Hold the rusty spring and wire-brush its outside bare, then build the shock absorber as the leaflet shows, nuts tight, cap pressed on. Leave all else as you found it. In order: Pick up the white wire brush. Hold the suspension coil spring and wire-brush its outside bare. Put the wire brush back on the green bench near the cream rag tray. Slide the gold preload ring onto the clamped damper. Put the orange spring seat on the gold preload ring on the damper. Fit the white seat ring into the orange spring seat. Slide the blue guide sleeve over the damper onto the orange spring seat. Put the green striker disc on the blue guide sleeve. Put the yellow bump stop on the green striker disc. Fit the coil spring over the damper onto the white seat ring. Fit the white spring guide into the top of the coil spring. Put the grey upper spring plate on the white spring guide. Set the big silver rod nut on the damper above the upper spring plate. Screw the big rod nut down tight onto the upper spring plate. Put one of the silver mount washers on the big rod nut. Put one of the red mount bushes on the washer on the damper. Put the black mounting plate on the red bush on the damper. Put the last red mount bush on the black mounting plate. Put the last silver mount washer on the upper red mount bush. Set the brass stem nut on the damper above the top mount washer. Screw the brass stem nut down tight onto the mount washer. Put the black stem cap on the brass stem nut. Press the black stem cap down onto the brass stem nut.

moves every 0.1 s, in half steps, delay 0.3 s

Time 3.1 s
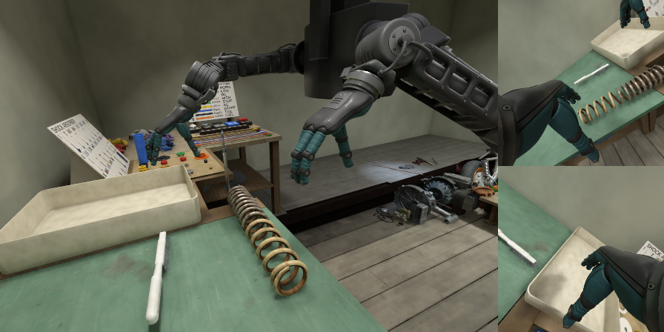C521 R444549404500600500407500462096t515488623i521606624m504606625r487607622e474491505 L529544353500600501593500537096t515512623i521394624m504394625r487393622e632536368

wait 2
Ri501500500r500489501
Ri502500500m501500500r500458494
Rm502500500r502436467
Rm502500500r503448447
Ri501500500r502477457
Rr501496478
Rr500499493
Rr500500495
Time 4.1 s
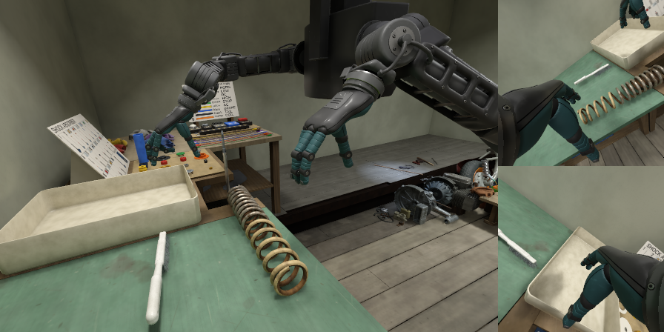C521 R444550404500600500407500462096t515488623i523606624m506606625r489543592e474491505 L529544353500600501593500537096t515512623i521394624m504394625r487393622e632536368

R500494500r500501496 L500494500
R500482500e500482500 L500482500e500482500
R500464500e500464500 L500466500e500464500
R499452499e500454500 L500452500e499456499
R500450500e500454500 L500450500e496456496
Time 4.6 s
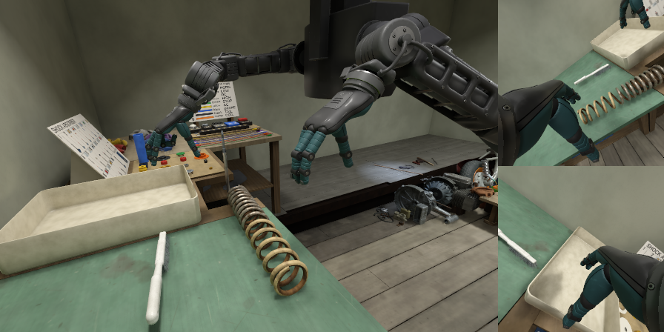C521 R444549404500600500407500462096t515488623i524605624m506606625r490540567e474491505 L529543353500600501593500537096t515512623i521394624m504394625r487393622e632536367

R500454500e500458500 L500454500e497458497
R500460500e500460500 L500460500e500460500
R500464500e500462500 L500462500e501460501
R500470500e500464500 L500470500e504462504
R500484500e500478500 Le504476507
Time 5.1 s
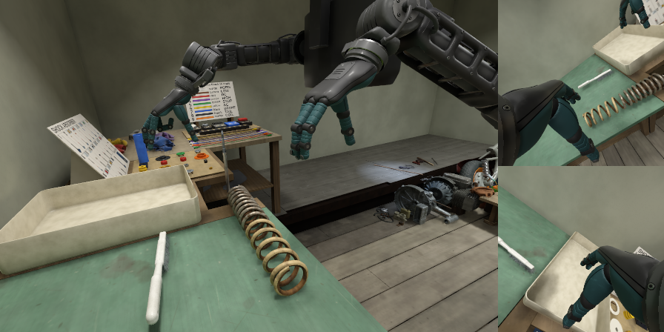C521 R444536404500600500407500462096t515488623i524605624m506606625r490540566e474477505 L529530353500600501593500537096t515512623i521394624m504394625r487393622e631523367

L500498500
hold
R500500500
hold
hold
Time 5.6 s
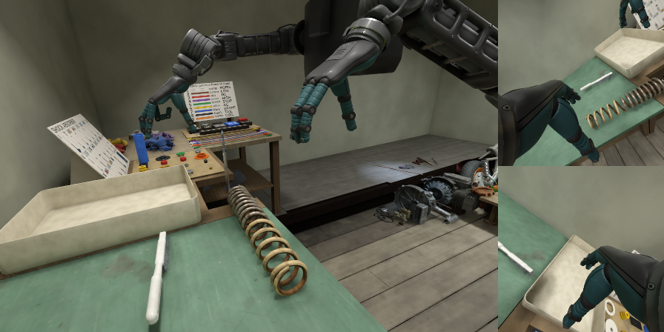C521 R444531404500600500407500462096t515488623i524605624m506606625r490540566e474473505 L529526353500600501593499537096t515512623i521394624m504394625r487393622e632518368

R500492500
R500482500 L500500500
R500464500
R500448500
R500440500
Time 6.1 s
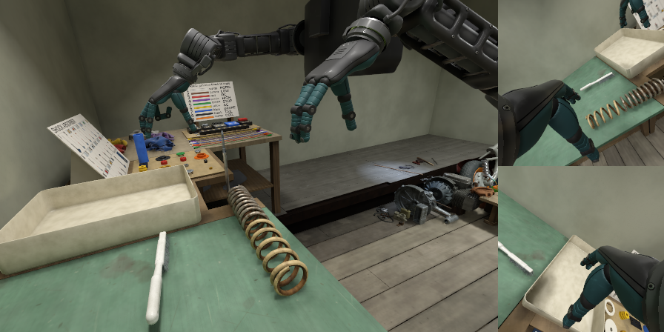C521 R444530404500600500407500462096t515488623i524605624m506606625r490540566e474472505 L529525353500600501593500537096t515512623i521394624m504394625r487393622e632518368

R500440500
R500454500
R500470500
R500488500
hold
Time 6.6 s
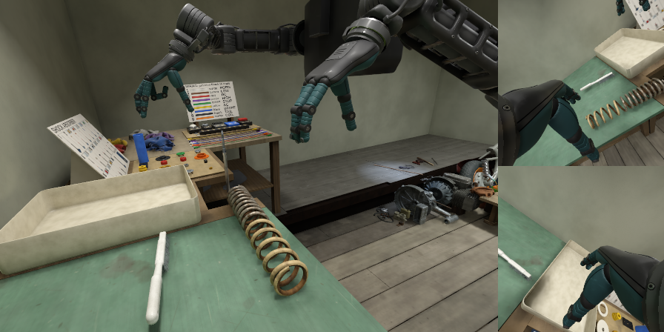C521 R444515404500600500407500462096t515488623i524605624m506606625r490540566e474465506 L529525353500600501593500537096t515512623i521394624m504394625r487393622e632518368

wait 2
R503502500499500499500
R507504499499498496500
R511508497497496491500
R514510494496496487500e499504504
R518512496495496483500e497502506
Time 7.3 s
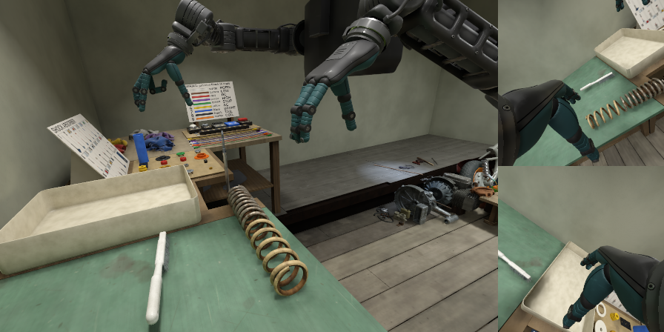C521 R444514404501600499407501462096t515488623i524605624m506606625r490540566e474464506 L529525353500600501593500537096t515512623i521394624m504394625r487393622e632518368

R523512495492494480500
R530514493490492476500e496502510 Le503498500
R535512490489492474500e496498510 Le501502496
R538506488486494472500e497502511 Le501500496
R540504486485494467500e496506513 Le501498496
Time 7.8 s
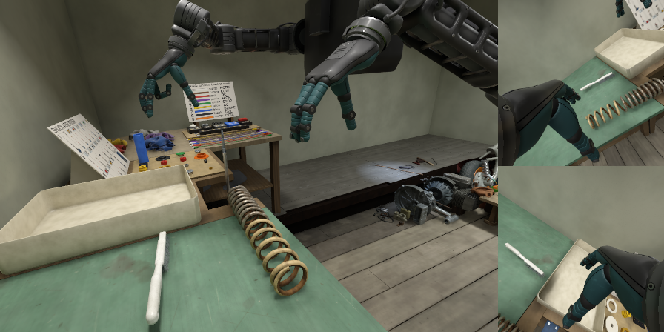C521 R450517403516599494410512457096t515488623i524605624m506606625r490540566e473466508 L529525353500600501593500537096t515512623i521394624m504394625r487393622e632517368

R543500486482494464500e496506516 Le497506500
R544494485478494463500e493508518
R544486485475496460500e491510520
R541478482472500457500e493508518
R540470478471502456500e494508517
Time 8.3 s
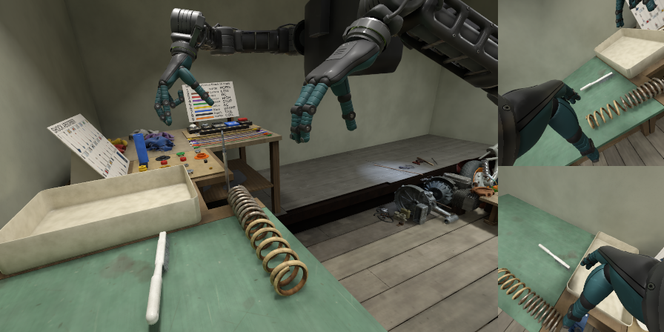C521 R461518399541590484418529450096t515488623i524605624m506606625r490540566e472467511 L529525352500600501593500537096t515512623i521394624m504394625r487393622e632518367

R534460478469506454500e496510521
R530452476468508453500e496514516
R523446475465512450500e496512516
R514444472465518447500e497518514
R505440470468524444500e498518513
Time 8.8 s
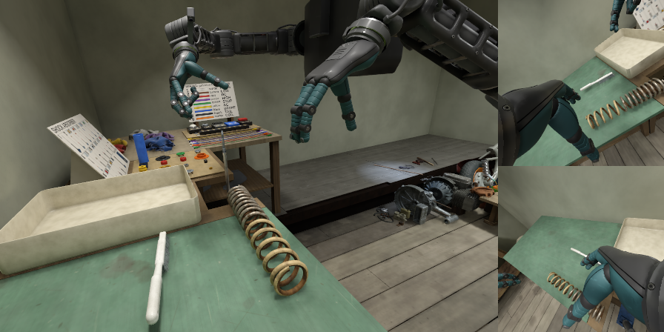C521 R474508392574556462434545439096t515488623i524605624m506606625r490540566e470469517 L529525353500600501593500537096t515512623i521394624m504394625r487393622e632518368

R496442467468528442500e500520508
R486450469471532439500e500520503
R476458470475536435500e501524499
R466466469481542429500e503526494
R458474466484546421500e506530489
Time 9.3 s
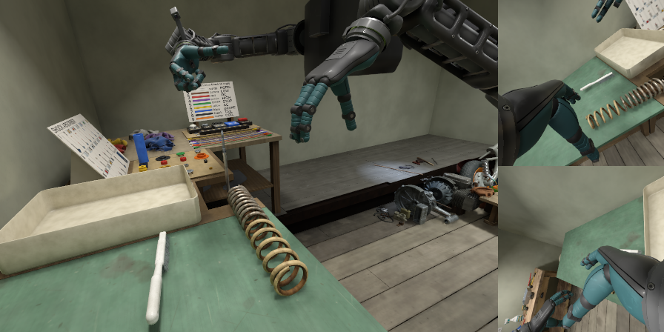C521 R476490383577500436447556436096t515488623i524605624m506606625r490540566e470474519 L529525353500600501593500537096t515512623i521394624m504394625r487393622e632518368

R451484467487548412500
R445494470490550401500
R447500474491552391500
R454504481490550384500e519540468
R462506490487548381500
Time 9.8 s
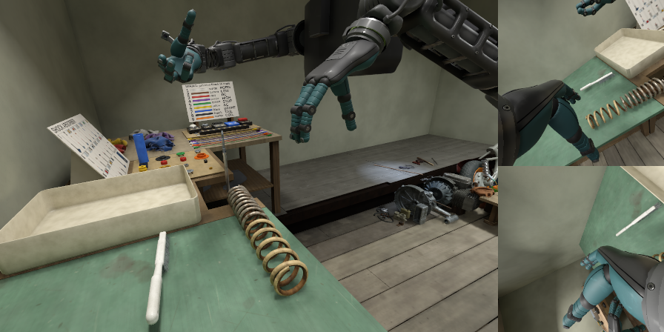C521 R464481375532452419468575442096t515488623i524605624m506606625r490540566e471480517 L529525353500600501593500537096t515512623i521394624m504394625r487393622e632518368

R466514500487546381500
R470522512486544382500
R474532525484546384500e523536475
R478540538487546387500
R480546548490544392500
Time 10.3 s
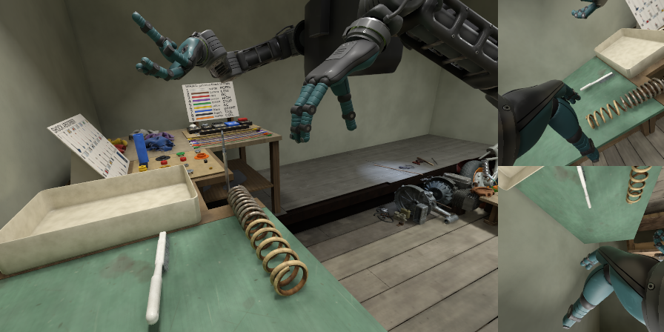C521 R447484372433467433532568434096t515488623i524605624m506606625r490540566e478494507 L529525353500600501593500537096t515512623i521394624m504394625r487393622e632518368

R485550556494544400500
R489552564498542404500
R495548566500540411500
R498544566502538419500
R502536565505534428500
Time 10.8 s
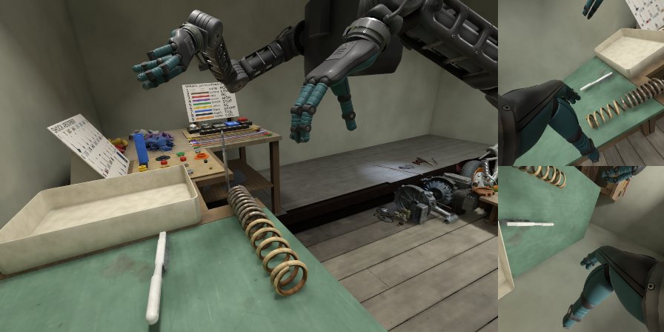C521 R442499385417546468544516411096t515488623i524605624m506606625r490540566e482501505 L529525353500600501593500537096t515512623i521394624m504394625r487393622e632518368

R505530562506530435500
R506524561508528442500
R506518555506524449500
R508512548506520458500
R508510540506516463500
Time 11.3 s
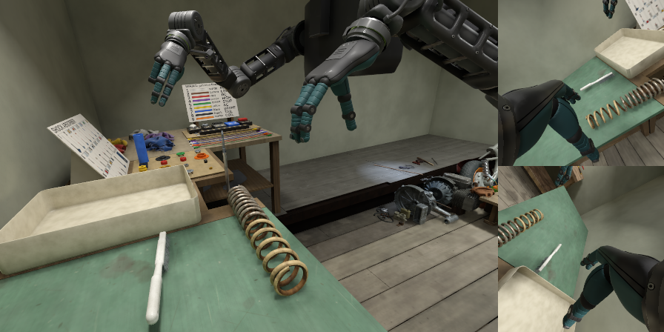C521 R443511402457589489519497402096t515488623i524605624m506606625r490540566e483505507 L529525353500600501593500537096t515512623i521394624m504394625r487393622e632518368

R507506533505512470500
R505502526504508479500
R503502517503506486500
R500502508503504492500
hold
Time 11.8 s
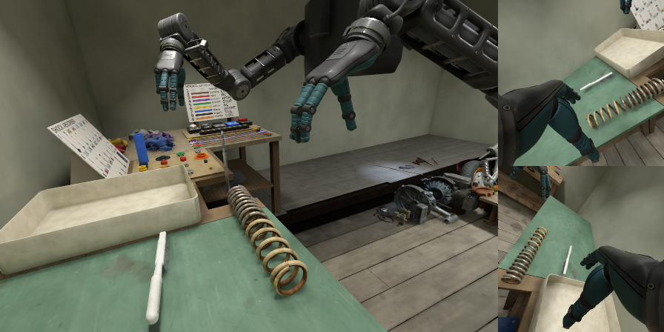C521 R447515416495600499500499400096t515488623i524605624m506606625r490540566e483508511 L529525353500600501593500537096t515512623i521394624m504394625r487393622e632518368

hold
hold
B501500501
B505500507
R500498500 B512500519
B521500532
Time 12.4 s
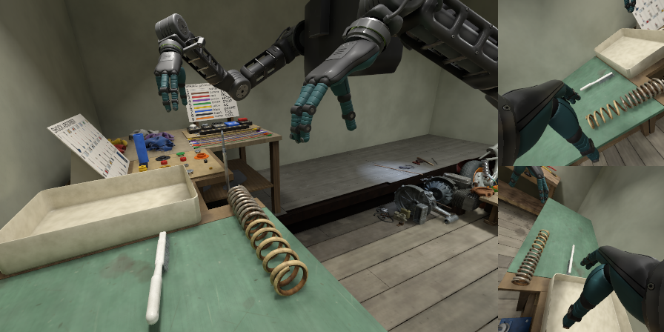C521 R448515417500600500498500400096t515488623i524605624m506606625r490540566e483508511 L529525353500600501593500537096t515512623i521394624m504394625r487393622e632518368

B529499543
B536498553
B542497562
B547494569
B550491574
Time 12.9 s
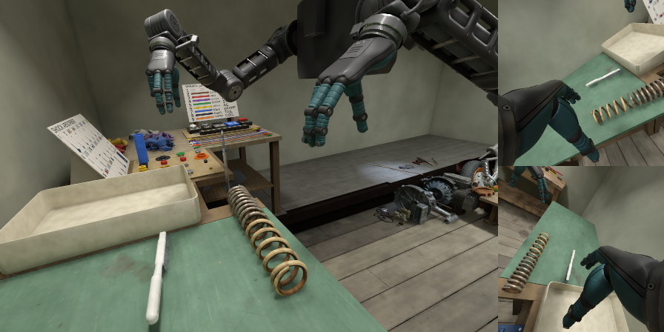C521 R446515403500600500506500400096t515488623i524605624m506606625r490540566e473508499 L533525345500600501589500545096t515512623i521394624m504394625r487393622e634518369

R499500501 B551488576
B550485576
B548483574
B544481570
B539480564
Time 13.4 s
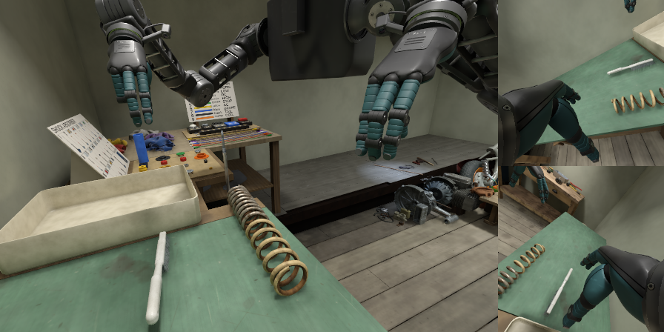C521 R447515358500600501535501406096t515488623i524605624m506606625r490540566e443508454 L547525328500600501572500569096t515512623i521394624m504394625r487393622e636518382

B533482556
B526484547
B519487535
B512491523
B505496511
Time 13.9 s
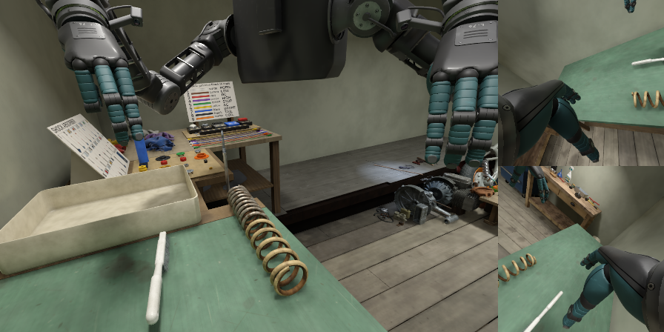C521 R454515328500600501556501417096t515488623i524605624m506606625r490540566e428508423 L558525323499600501554500584096t515512623i521394624m504394625r487393622e633518396

hold
hold
hold
hold
hold
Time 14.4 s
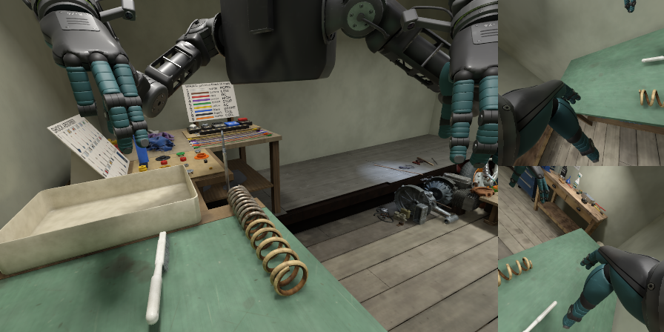C521 R457515322500600501561500421096t515488623i524605624m506606625r490540566e426508417 L562525323500600501549500587096t515512623i521394624m504394625r487393622e632518400

hold
R497512506500494500500t500509501i500488501m500491500e487498507
R493526513500486500500t500512501i500485501m500488500e472498517
R488548525500472500500t500513501i500487500m500488500e459500526
R484570535500460500500t500512500i500489500m500488500e466512531
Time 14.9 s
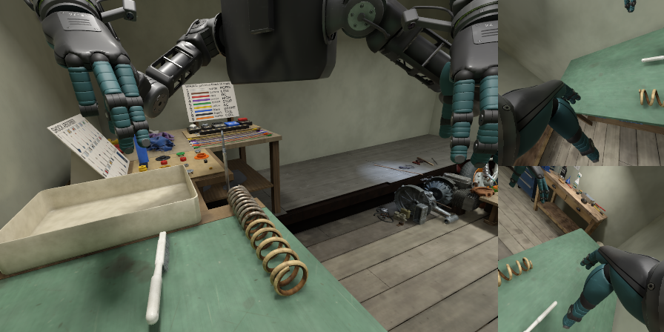C521 R457515322500600500561500421096t515488623i524605624m506606625r490540566e426508417 L562525323500600501549500587096t515512623i521394624m504394625r487393622e632518400

R480590545501448499500t500513500i500488500m500488500e483526534
R478602552501440499500t500512500i500488500m500488500e493532532
R477608553500438500500t500511500i500495500m500488500e494528528
R477608553500438500500t500504500i500496500m500495500
R475608555500438500500t500503500m500496500
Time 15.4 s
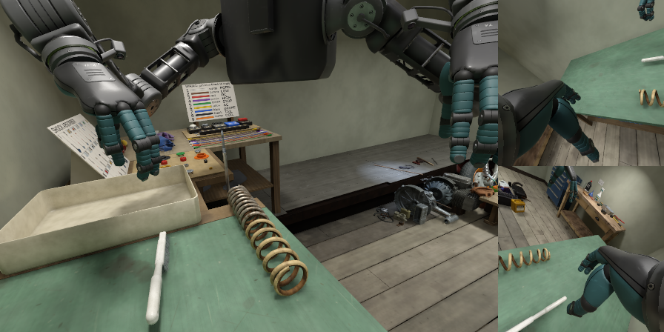C521 R454530330500600500582501443065t515506624i524584626m506588625r490540566e418510424 L561525323500600501549500587096t515512623i521394624m504394625r487393622e632518399

R477604553500440500500
R480596548500444500500t501513498i499493499m500492498r500500498
R483580539500452500500t500504500i500497500m500497500r500500499
R488556528500466500500t500499500i500501500m500501500r500500501
R491534517500480500500r500500501
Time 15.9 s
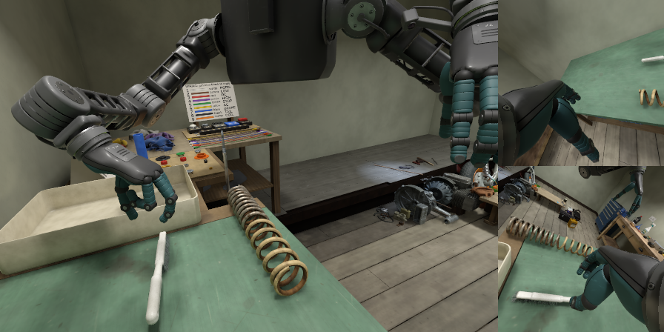C521 R447562346500600500600500502045t515516624i524576625m506577625r490540566e418517430 L562525323500600501549500587096t515512623i521394624m504394625r487393622e632518399

R496516507
R499504501500498500500
hold
hold
R500508500
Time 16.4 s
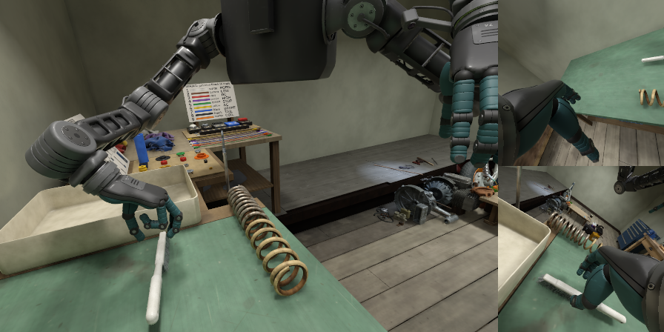C521 R445573352500600500597500524044t515517624i523576625m506576625r490540566e419518430 L562525323500600501549500587096t515512623i521394624m504394625r487393622e632518399

R500520503500498500500
R499532504
R499538504500498500500
R499540501
R500538500
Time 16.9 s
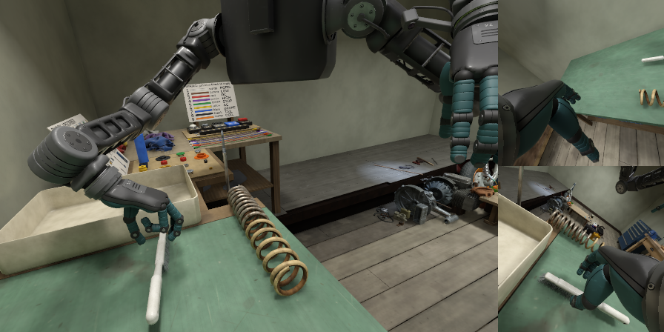C521 R444577352500600500597500525044t515517624i523576625m506577625r490540566e420519429 L562525323500600501549500587096t515512623i521394624m504394625r487393622e632518399

R500532500
R500524500
R500514500
hold
hold
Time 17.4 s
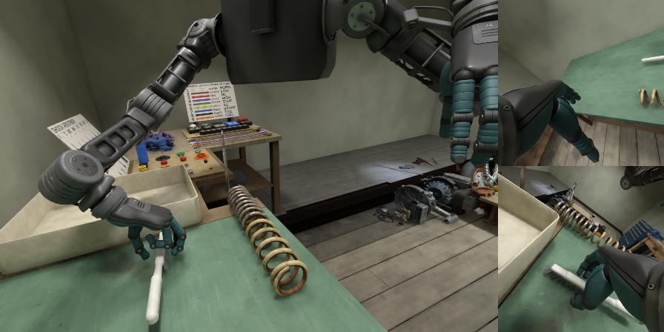C521 R444586352500600500597500526044t515517624i523576625m506577625r490540566e423520428 L562525323500600501549500587096t515512623i521394624m504394625r487393622e632518399

Rt500506500i500494500m500494500
Rt500512500i500488500m500488500
Rt500512500i500488500m500488500
Rt500511500i500488500m500488500
Rt500508500i500495500m500495500
Rt500503500i500495500m500495500
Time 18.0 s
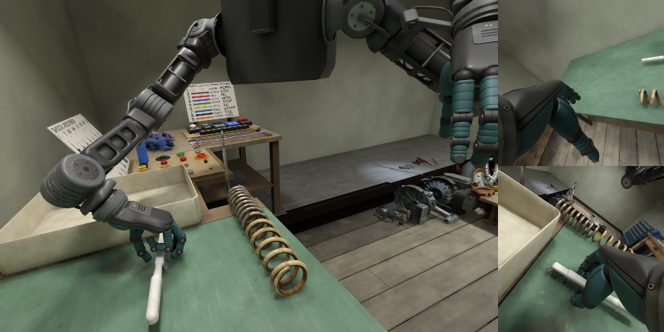C521 R444587352500600500597500526028t515525624i524568625m506569625r490540566e424520428 L562525323500600501549500587096t515512623i521394624m504394625r487393622e632518399

Rt500502499i500498499m500498499
Rt501511496i499493498m500493497r500500498
Rt502521492i498489496m500490495r500500497
Rt503524491i498489496m499489495
Rt502524491i498487496m499488495r500500497
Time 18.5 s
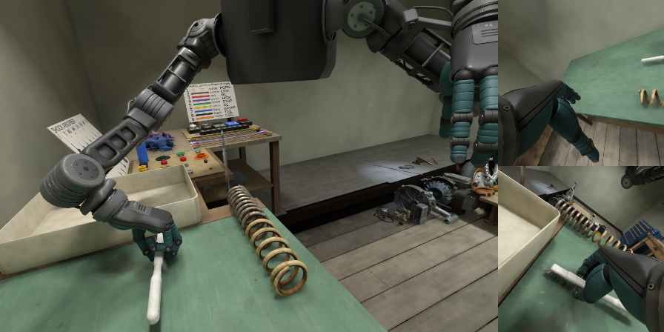C521 R444587352500600500597500526013t515531624i524560625m506561625r490540566e424520428 L562525323500600501549500587096t515512623i521394624m504394625r487393622e632518399

Rt502523491r500500497
hold
Ri498488495r500500497
R500498500t502521492i498489495m500490495
R500488500t502520493i498490496m500491496r500501497
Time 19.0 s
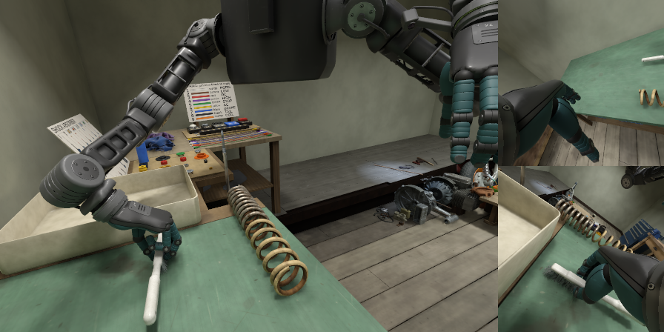C521 R444587352500600500597500526011t515533624i524559626m506559625r490540561e424520428 L562525323500600501549500587096t515512623i521394624m504394625r487393622e632518399

R500474500t502519493
R500452500r500501498
R500432500m499491496r500501498
R500424500t502518494
R500428500r500501499
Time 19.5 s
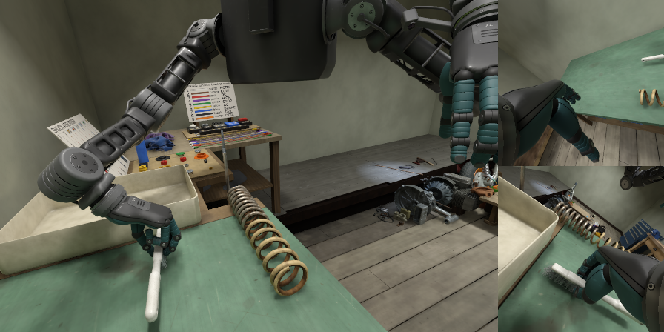C521 R444581352500600500597500526011t515533624i524559625m507560625r490542557e422519429 L562525323500600501549500587096t515512623i521394624m504394625r487393622e632518399

R499446499
R500464500e489486497
R500482500
hold
Rt502519493
